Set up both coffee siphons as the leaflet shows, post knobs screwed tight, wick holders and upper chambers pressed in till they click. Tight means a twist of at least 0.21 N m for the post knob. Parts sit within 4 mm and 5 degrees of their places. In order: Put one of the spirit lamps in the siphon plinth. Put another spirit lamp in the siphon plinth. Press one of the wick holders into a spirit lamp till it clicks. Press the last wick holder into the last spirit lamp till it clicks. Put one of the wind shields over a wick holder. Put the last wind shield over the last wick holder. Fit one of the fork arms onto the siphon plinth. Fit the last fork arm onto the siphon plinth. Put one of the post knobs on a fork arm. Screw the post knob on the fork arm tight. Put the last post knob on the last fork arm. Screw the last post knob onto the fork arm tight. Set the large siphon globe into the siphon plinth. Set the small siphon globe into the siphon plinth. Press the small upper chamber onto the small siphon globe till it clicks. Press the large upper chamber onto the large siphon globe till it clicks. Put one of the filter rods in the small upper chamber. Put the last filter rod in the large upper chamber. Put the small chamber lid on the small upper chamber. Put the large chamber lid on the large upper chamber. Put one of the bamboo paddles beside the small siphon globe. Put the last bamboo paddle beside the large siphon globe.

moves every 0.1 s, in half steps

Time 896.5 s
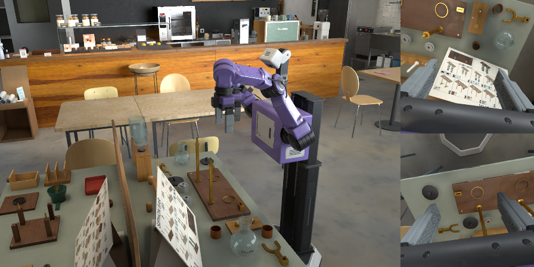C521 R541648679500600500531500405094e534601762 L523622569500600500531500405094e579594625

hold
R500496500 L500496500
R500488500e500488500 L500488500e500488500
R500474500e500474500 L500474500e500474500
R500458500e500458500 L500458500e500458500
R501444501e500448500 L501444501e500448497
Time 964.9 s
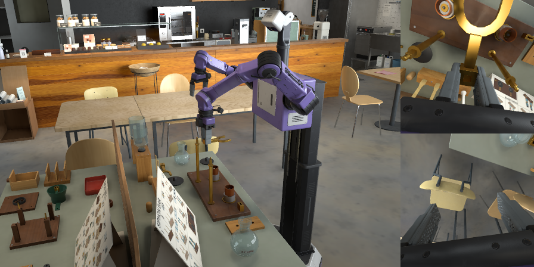C521 R495638764489599511429500429094e554618813 L504662635500600499543499410025e569566597

L438452603501534499500
L448460588503528500500
L467474559501518501500
L482484531
hold
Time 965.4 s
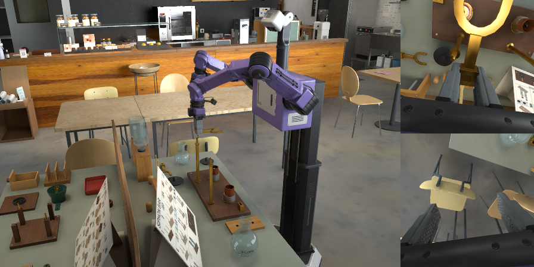C521 R494638764489599511429500429094e554618813 L496656649500600500530500405025e562569607

hold
hold
hold
L497512514500500497500
L494524528
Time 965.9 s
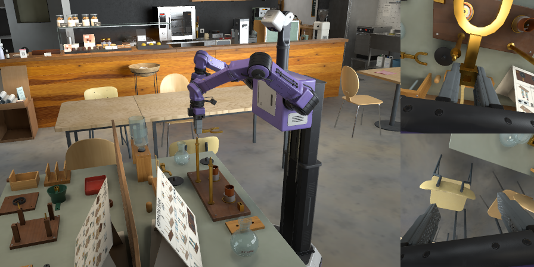C521 R495638764489599511429500429094e554618813 L496657650500600500530500404025e562569608

L492536538502502496500
L491540539e471528525
L495542530e474530516
L497540517
L501536507
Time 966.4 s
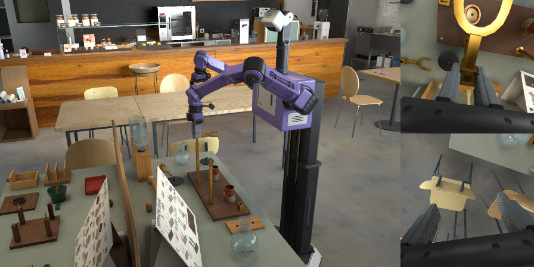C521 R494638764489599511429500429094e554618813 L494665656501600500529500404025e557574612

L501530501
hold
hold
L500502500
hold
hold
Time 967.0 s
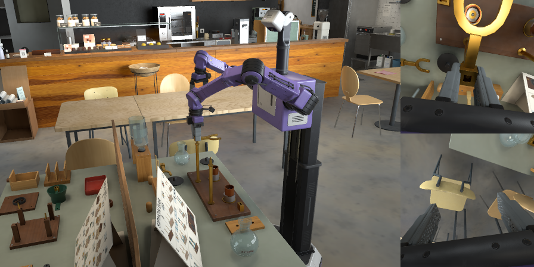C521 R495638764489599511429500429094e554618813 L494669656501600501529500404025e555576613

L501508499
L501516499
L501524499
L500524500
hold
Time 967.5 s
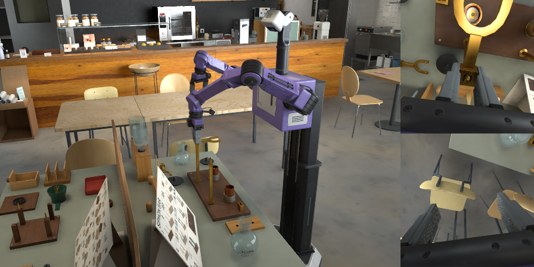C521 R495638764489599511429500429094e554618813 L494672656501600500529500404025e555577613

L500508500
hold
hold
L500500500500500497500
hold
hold
